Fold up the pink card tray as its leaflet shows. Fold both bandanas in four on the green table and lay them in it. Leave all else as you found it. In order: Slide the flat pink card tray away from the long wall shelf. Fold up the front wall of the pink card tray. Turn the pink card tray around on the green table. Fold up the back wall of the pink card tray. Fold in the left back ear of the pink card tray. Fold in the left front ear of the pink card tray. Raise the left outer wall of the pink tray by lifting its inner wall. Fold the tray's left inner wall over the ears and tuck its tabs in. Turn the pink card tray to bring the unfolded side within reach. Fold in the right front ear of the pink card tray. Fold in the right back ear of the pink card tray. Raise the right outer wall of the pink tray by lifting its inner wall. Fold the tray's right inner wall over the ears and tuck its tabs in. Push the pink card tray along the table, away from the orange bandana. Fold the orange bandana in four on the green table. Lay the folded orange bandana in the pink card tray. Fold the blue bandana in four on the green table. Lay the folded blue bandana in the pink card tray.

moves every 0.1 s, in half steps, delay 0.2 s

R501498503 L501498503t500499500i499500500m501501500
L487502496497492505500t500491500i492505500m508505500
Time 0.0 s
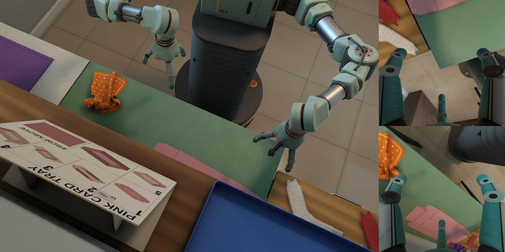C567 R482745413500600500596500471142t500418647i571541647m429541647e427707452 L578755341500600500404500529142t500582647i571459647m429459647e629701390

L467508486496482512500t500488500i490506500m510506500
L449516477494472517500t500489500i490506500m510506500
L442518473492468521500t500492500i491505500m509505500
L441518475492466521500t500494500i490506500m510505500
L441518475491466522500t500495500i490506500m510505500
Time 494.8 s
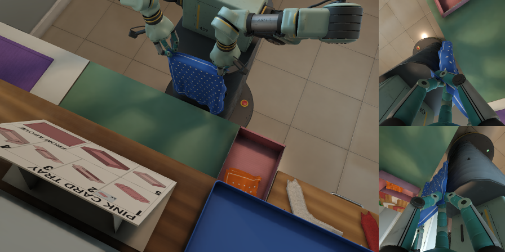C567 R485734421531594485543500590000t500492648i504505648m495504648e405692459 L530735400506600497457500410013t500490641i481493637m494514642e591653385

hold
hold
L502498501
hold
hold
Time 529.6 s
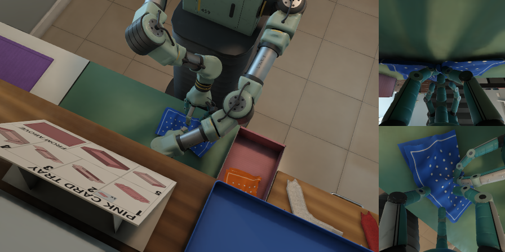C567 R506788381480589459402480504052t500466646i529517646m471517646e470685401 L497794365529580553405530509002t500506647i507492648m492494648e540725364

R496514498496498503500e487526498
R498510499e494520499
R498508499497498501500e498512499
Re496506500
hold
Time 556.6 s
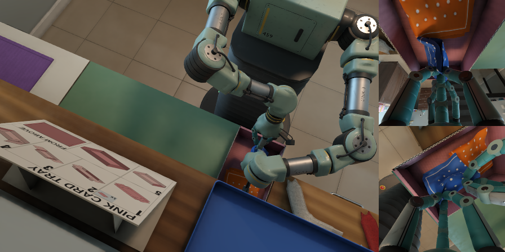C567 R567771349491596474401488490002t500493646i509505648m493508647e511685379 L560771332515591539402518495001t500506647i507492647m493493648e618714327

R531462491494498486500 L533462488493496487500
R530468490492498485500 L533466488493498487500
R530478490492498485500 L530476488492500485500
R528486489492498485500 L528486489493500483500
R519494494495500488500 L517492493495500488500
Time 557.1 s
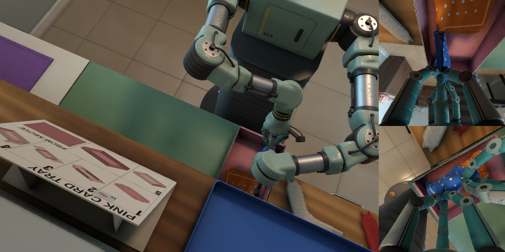C567 R575763345502595468401498489002t500493646i509505648m493508647e510682380 L568763329523591534404528491001t500506647i507492647m493493648e622705326

L508496497
R501496503499500497500 Lt500478486i476518480m526518478
R500496504 Lt500484491i483514487m519514486
Lt500486492i486513489m517512488
hold
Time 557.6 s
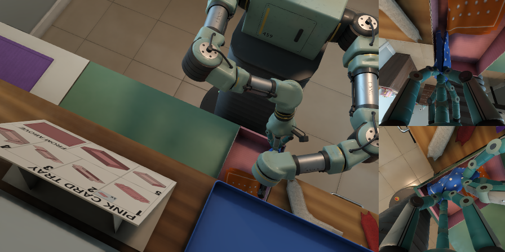C567 R578762344508594466401504489002t500493646i509505648m493508647e509684380 L571762327529590532406534490002t500506647i507492647m493493648e622701326

hold
hold
hold
hold
hold
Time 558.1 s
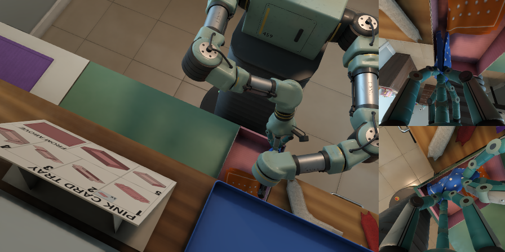C567 R578762344508594466401504489002t500493646i509505648m493508647e509684380 L571762327529590532406534490002t500506647i507492647m492493648e622701326

hold
R497506505 L497504505498500495500
R496516507500498500500 L495512506497500492500
R491522509497498496500 L489518508495500488500
R484522510496498491500 L485520508495500488500
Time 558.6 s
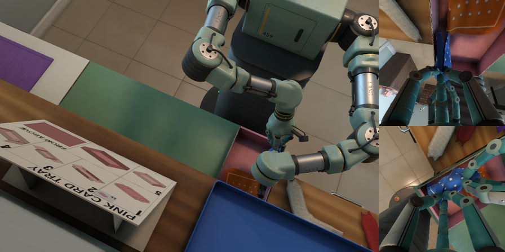C567 R578763344508594466401504489002t500493646i509505648m493508647e509684380 L571763327531590531407535490002t500506647i507492647m492493648e621701326

R479522512496500487500 L479520510494500486500
R476520512495500484500 L477520511495500484500
R475522514496500482500 L476522512494500481500t500486492
R475522514494500481500 L475522514493500483500
R475522514495500484500 L473522513493500483500
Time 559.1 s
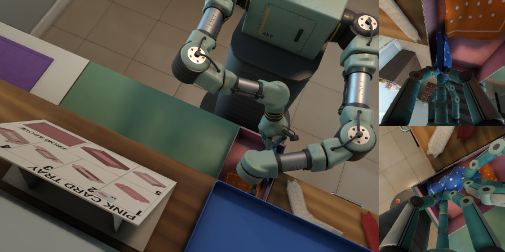C567 R574768346516591463402512487002t500493646i509505648m493508647e501691381 L567768329541587528411545489002t500506647i507492647m492494648e612703328

R473524513495500484500 L473522513494500486500
R475526514496500487500 L473524513496500487500
R476528512496500489500 L476528512496500489500
R479528512497500492500 L477528511497500492500
R479530510499500493500 L480528508496500494500
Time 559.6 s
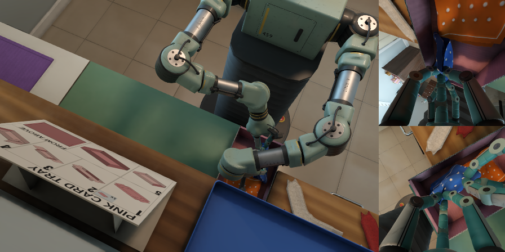C567 R568774348527587459404524487002t500493646i509505648m493508647e489701387 L561774331551582525418555487002t500506647i507492647m492494648e599705332

R482530509 L482530509
R485530508500500496500 L485530508499500497500
R487530507501500498500 L486530506501500498500
R487530507 L488530505
R490530506 L490528506502502501500
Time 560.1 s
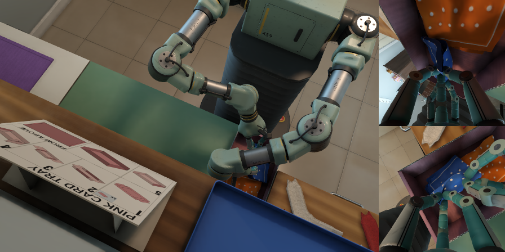C567 R564781350531586459405528486002t500493646i509505648m494508647e482709392 L557781333555580524420559486002t500506647i507492647m492494648e590711337

R492530507502500501500 L492528507
R495528506503502504500 L493526505502502505500
R497524505504502509500 L496524504504502509500
R500522504507502517500 L496520503507502517500
R500518504510502521500 L498518504509502522500
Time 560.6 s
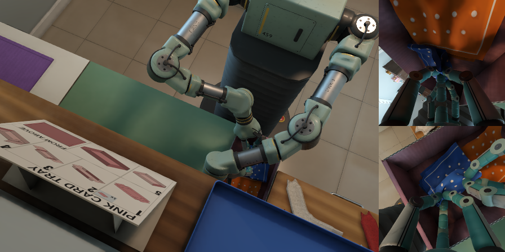C567 R561789350530587460405527488002t500493646i509505648m494508647e481714394 L554788334554580525419558488002t500506647i507492647m492494648e586718341

R501510503507502517500 L501510503507502517500t500484491i484513488m519513487
R501504503504502509500 Lt500482490i481515486m522515484
Lt500479488i478517483m525516481
Lt500477486i475518480m527518478
Lt500475483i473520476m530519474
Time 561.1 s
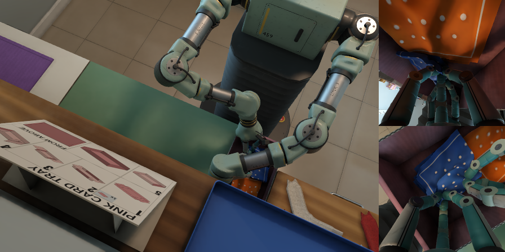C567 R561792351519591464402517490002t500493646i509505648m493508647e487712389 L554792334545584529413549492002t500506647i507492647m492494648e591722338

Lt500473481i471521473m532521471
R501498503503500504500 L502498501502500505500
R499498502507500513500 L499498502504500513500
R496496503511500519500 L497498501507498521500
R496496503512500524500 L495496502510500525500
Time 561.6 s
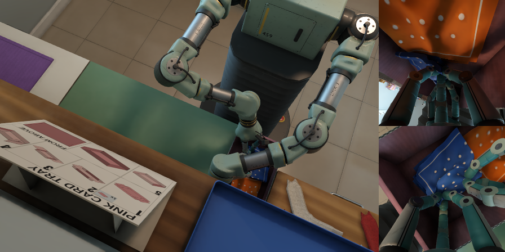C567 R561792351518592465402516490002t500493646i509505648m493508647e487712389 L553792334544585529413548492001t500506647i507492647m493493648e591722338

R494496504510500521500 L495496502509500522500
hold
R497498505502500505500
hold
hold
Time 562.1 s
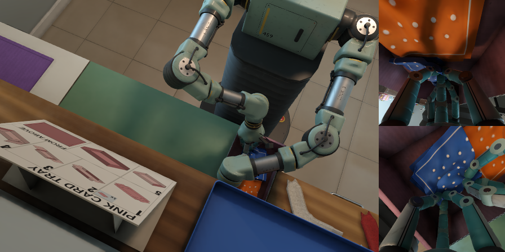C567 R559792351505596471400503491002t500493646i509505648m494508647e495706384 L552792334531589534406535494001t500506647i507492647m493493648e599724335

R501498503
R502498501501502503500t500523485i469482474m527480476 L500498500501500503500t500476483i473520476m530519474
R499496502504502506500t500511492i481489485m515487487 L499496497504500509500t500488491i485513487m517512486
R499496502507502513500t500496499i499499496m499496498 L496496494506500514500t500505498i501504497m500502496
R496496503511500519500t500489500i506504499m491501500 L493496492508500520500t500512500i509499500m492497499e516506495
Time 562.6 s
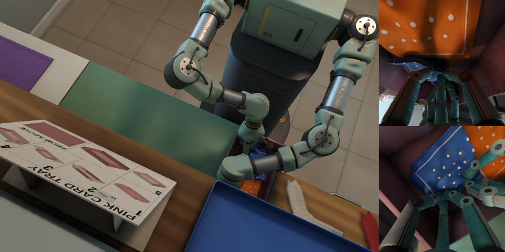C567 R559792351504596471400501491002t500493646i509505648m493508647e496705384 L551792334530589535406534494001t500506647i507492647m493493648e599724335

R497498505512500526500t500488501i507506499m490502501 L492496494512500526500t500512500i510498500m491496499
R496496504513500531500t500490501i507506500m490503501 L490496497514500530500t500511501i510497502m492495501
R494494504515500532500t500497501i504503501m496501501 L493496501515502532500t500503500i507498501m496498501
R493494505515502532500i501500501 L492496503515502532500i505499501m500500501
R493494505514502530500t500503499i497498499m504498498 L493494505513502531500t500498500
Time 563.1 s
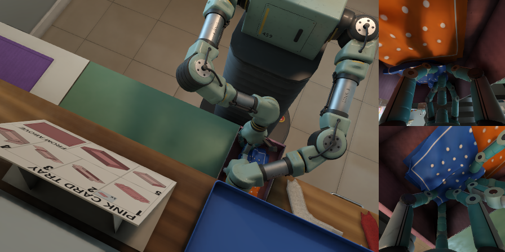C567 R558792352486597479402484491022t500480647i516509646m484509647e505700379 L549792333514589543401517496022t500520647i516491646m484491646e605726333

R493494505512502526500t500507497i491495496m510495496 L491494509513502527500e523536507
R493490505511502523500t500509496i489494494m512494494 L491490509511502523500i501500500e515536510
R493486505508502520500t500506498i493496497m507496497 L490488506510502521500i500501500e511530510
R492480507506500514500t500501500i499499500m501499500e520498496 L492480507506500514500i499501500e506518505
R491474509504500509500t500498501i501501501m499501501e497498501 L491472509i497501500e498508504
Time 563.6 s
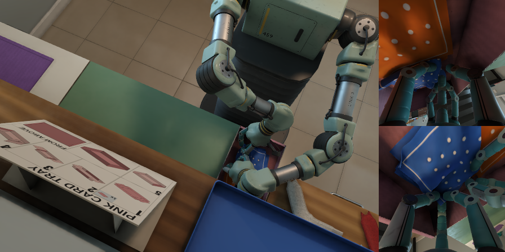C567 R555791353465593490407464490006t500488644i509505643m492505643e519696375 L547790334495586551400495499022t500518647i519490647m484491647e613733334

R493462514500500500500t500498501i502502501m499501501 L491460513498500499500
R497450523496500491500t500498501i502502501m498501501 L495450520492498494500
R501450525493500487500i503502502 L499450520488498492500
R502468519t500499501m498501502 L502466514490498493500i499500500
R500486509
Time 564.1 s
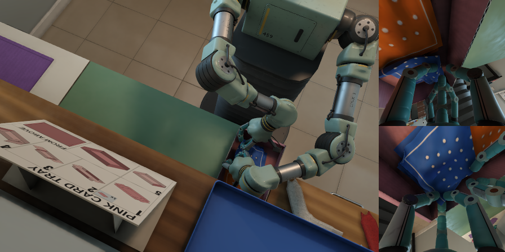C567 R554783355464593490408463489009t500486645i511506644m490506644e519692376 L545783336492586551400492498020t500518647i516491647m485491647e614733333

R501496503t500499501
hold
L499498502
hold
hold
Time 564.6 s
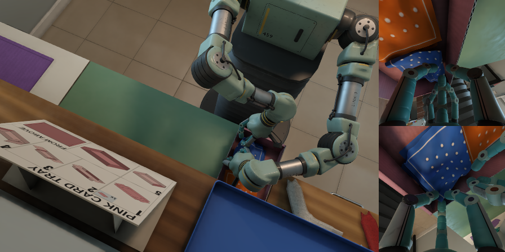C567 R554781357466593489407465490013t500485646i512507646m488507646e516689377 L545780337494588548400495498020t500518647i516491647m485491647e615730332

R498500504t500498500i502501501m498501500 L500494500
R498504504t500494500i506503501m494504500 L497492496
R498506504t500492500i508505501m491505500 L497488496
R499506502t500493500i507504500 L496484498
L498482499
L499480502
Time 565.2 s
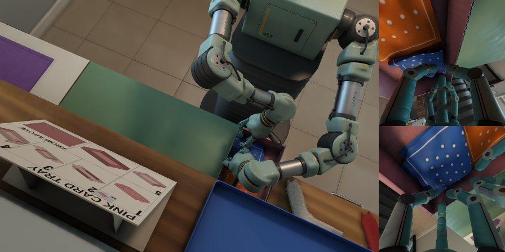C567 R554782357466593489407465490026t500478647i518510647m482510646e516690377 L545779336494587548400495498020t500518647i516491647m485491647e614730332

L501482503
R498494504 L500482504
R498490504 L502482505
R498488504 L501482507
L502486505
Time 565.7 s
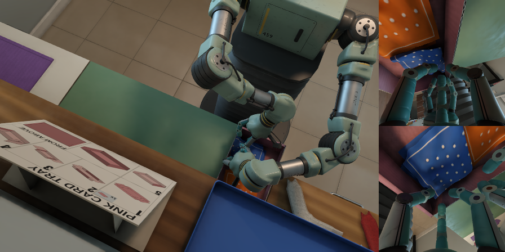C567 R554782357466593489407465490032t500476647i521512646m479512646e516690377 L545776336494588548400495498020t500518647i516491647m485491647e614727331

R501494503
hold
hold
hold
hold
hold
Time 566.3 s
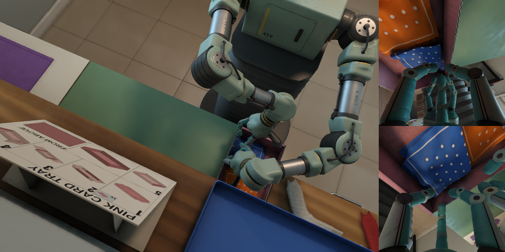C567 R554781357466593489407465490032t500476647i521512646m479512646e516689377 L545774336494588548400495498020t500518647i516491647m485491647e615726331

L497496505
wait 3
R499482502 L501494503495500497500
R501466503 L504488502490498497500
R502456501 L508478502487498496500
R501456503 L513472502485498495500
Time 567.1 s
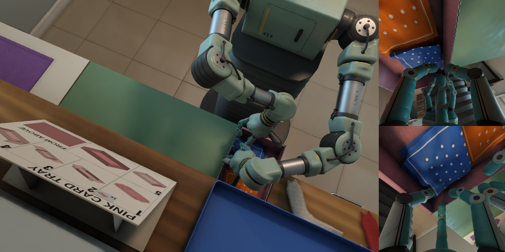C567 R554780357466593489407465490032t500476647i521512646m479512646e516689377 L545774337495588547400495498020t500518647i516491647m485491647e615726331

R503464504499500497500 L513464500485498495500
R504472506496500496500 L517460497485498495500
R505472512496500494500 L520456496485498495500
R508466515495500493500 L520452496485498495500
R512456517 L520448496485498495500
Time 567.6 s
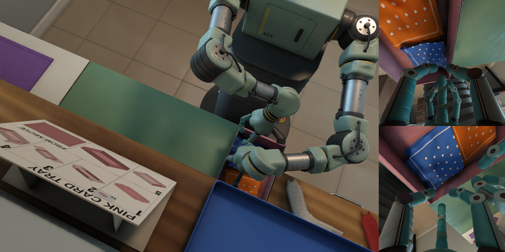C567 R555772357467594488406466490032t500476647i521512646m479512646e515683378 L547768336497593537400499497020t500518647i516491647m485491647e617720329

R513452520496500496500 L520450496485498495500
R514448521496500496500 L519452498485498495500
R514450521495500493500 L519456498486498493500
R513452520495500493500 L517460497486498493500
R512458517496500494500 L513464497485498495500
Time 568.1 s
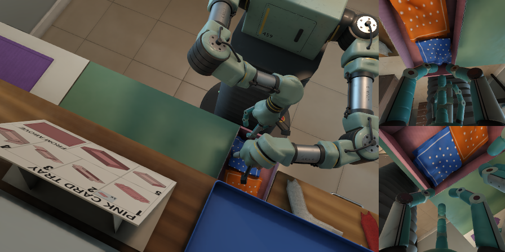C567 R558763360471595485405470491032t500476647i521512646m479512646e513676380 L552757334501597526400502495020t500518647i516491647m485491647e621710326

R508468515496500496500 L509474500485498495500
R505476512496500496500 L505482503487498496500
L503488504
L501494503496500498500
L499496502498500499500
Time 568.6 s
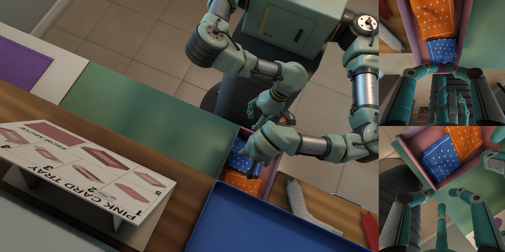C567 R560754363476595481404474492032t500476647i521512646m479512646e511671382 L555751333505599514400506493020t500518647i516491647m485491647e622701326

hold
hold
R495496506499506497500t500496500i504502500m496503500 Lt500504500i503498500m496498500
R488494510500514496500t500487500i511507500m489507500 Lt500512500i511494500m489493500
R479492516501518494500t500479500i518510500m482511500e462514508 L504496506500498500500t500520500i518490500m482490500
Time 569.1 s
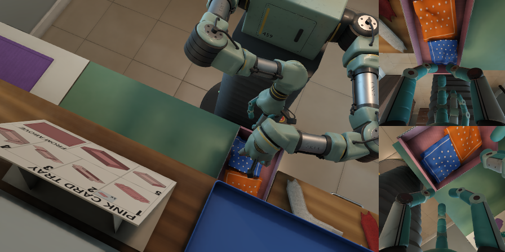C567 R560754364476595481404475492032t500476647i521512646m479512646e510671383 L555750333506599513401507492020t500518647i516491647m485491647e622700326

R469492522501518494500t500475500i522513500m478513500 L510496507497494501500t500525500i523487500m477487500
R458490530501518494500 L521494511497492501500t500524500i522487500m478487500
R451488536501518494500 L534492513497492501500
R444484541501518494500t500497500m496502500 L546488516497492501500
R437484545501518494500 L553488520497492501500t500503500
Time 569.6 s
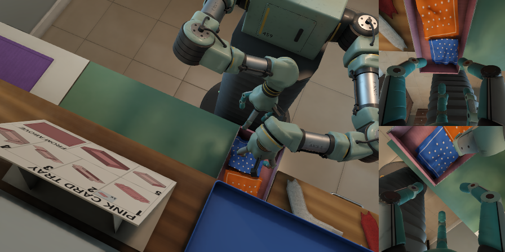C567 R554752368479596484402479505086t500448647i544525647m456525647e503672385 L558750334505599512401506489077t500548647i540477647m460477647e624700326

R431482548501518494500 L561486522497492501500
R427482551501518494500 L567486522498494499500
R424482554501518494500 L572484525498494499500
R424482554501518494500 L576484527498492499500
R426482554501518494500 L579484526497492501500
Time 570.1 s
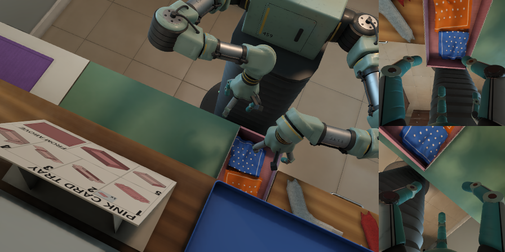C567 R539749378482598488403484519090t500447647i546527646m454527647e486672395 L571748338504599510402505483089t500553647i545474647m455474647e637697325

R427482553501518494500 L580484527497492501500
R429482552503518495500 L581482525497492501500
R433482549503518495500 L580482527498492499500
R437484545503518495500 L577484525498494499500
R444486541501518494500 L572484525498494499500
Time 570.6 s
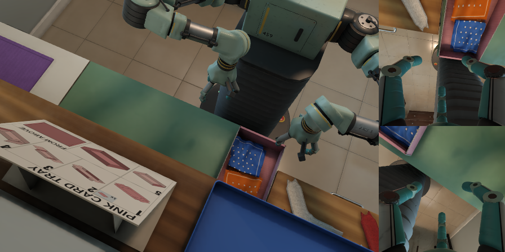C567 R522745389486599491406489533090t500447647i546527646m454527647e467672414 L589744343502600507403504477089t500553647i545474647m455474647e655694327

R452488534500518496500 L567486522497492501500
R461490529500518496500 L561486522497492501500
R472492520503518495500 L552488517497492501500
R482494513503516495500 L542490514498492499500
R490496506502510496500 L530494511498492499500
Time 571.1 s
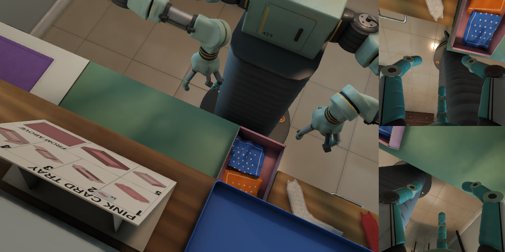C567 R510743397489599493411493546090t500447647i546527646m454527647e456673432 L605741349501600505404502471089t500553647i545474647m455474647e671691333

L521496508498494499500
L511496505497496501500
L505496503
hold
hold
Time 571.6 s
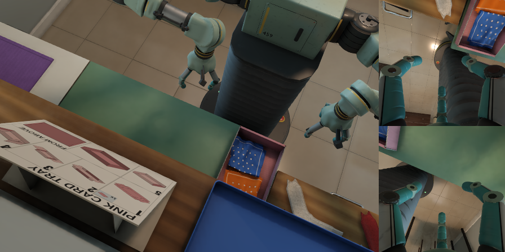C567 R508743398491599495414495551090t500447647i546527646m454527647e454674437 L610740350500600504406502466089t500553647i545474647m455474647e678691337

hold
hold
hold
hold
hold
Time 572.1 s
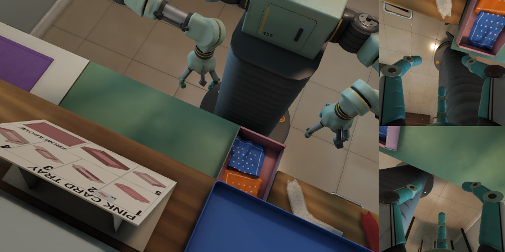C567 R508743398491599495414495551090t500447647i546527646m454527647e454674437 L610740350500600503406502466089t500553647i545474647m455474647e679691337

hold
hold
hold
hold
hold
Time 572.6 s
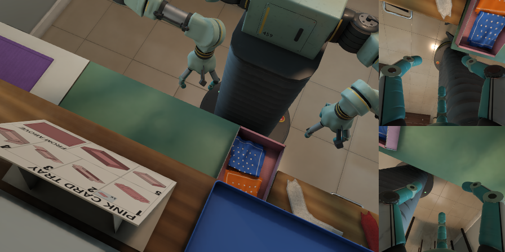C567 R508743398491599495414495551090t500447647i546527646m454527647e454674437 L610740350500600503406502466089t500553647i545474647m455474647e679691337

done
